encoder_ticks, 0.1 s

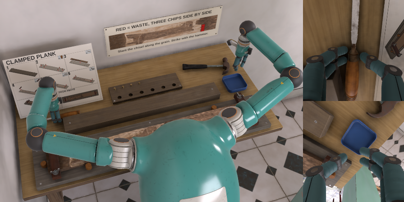R joints 98 106 -53 97 105 -102 73, 461 -464 131, -1 -1 -100, 61 -80 0, 24, tips 0 -21 146, 12 20 147, -12 20 147. L joints 82 91 -51 88 -86 88 12, 528 462 -11, 0 1 -100, 99 -12 -1, 24, tips 0 21 145, 12 -19 147, -12 -20 146. Torso joints 332. Base. Camera -617 343 1376, 61 -20 -77, -30 -95 0
3166,3249,1445,3152,3248,891,2882,24,0,-21,146,12,20,147,-12,20,147,2981,3087,1468,3045,1071,3045,2180,24,0,21,145,12,-19,147,-12,-20,146,332,0,0,2048

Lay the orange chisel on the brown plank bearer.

3166,3249,1445,3152,3248,891,2882,24,0,-21,146,12,20,146,-12,21,147,2981,3087,1468,3045,1071,3045,2180,16,0,17,145,12,-14,147,-12,-17,146,332,0,0,2048
